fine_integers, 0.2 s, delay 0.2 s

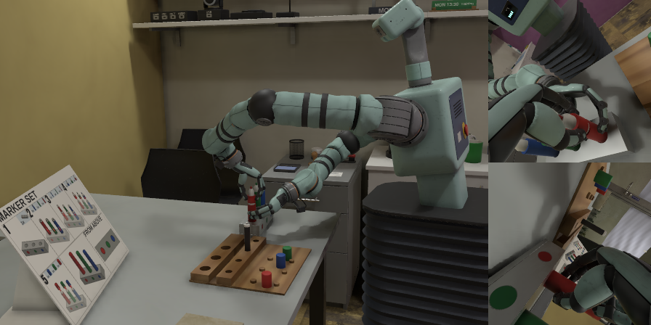R 513 168 66, 90 28 -34, -30 95 0, 20, tips 13 22 104, 20 55 106, 5 55 105. L 517 169 119, 0 -1 -100, 83 55 0, 19, tips 13 -23 104, 20 -54 106, 5 -55 105. Base. Camera -231 1541 610, 48 -85 -24, -88 -48 -3
51297,16804,6594,-2925,19056,2026,1994,1251,2215,10449,1957,5460,10575,472,5477,10536,51660,16914,11902,14848,27620,-59,1863,1308,-2300,10414,1982,-5384,10562,549,-5462,10478,0,0,0

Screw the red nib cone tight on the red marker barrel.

51243,16769,6610,-2924,19043,2058,490,1382,3737,10025,1840,4564,10330,453,4668,10214,51721,16864,11946,24834,19261,-25,411,1411,-3647,10032,1839,-4552,10334,535,-4852,10235,-1,-6,-1
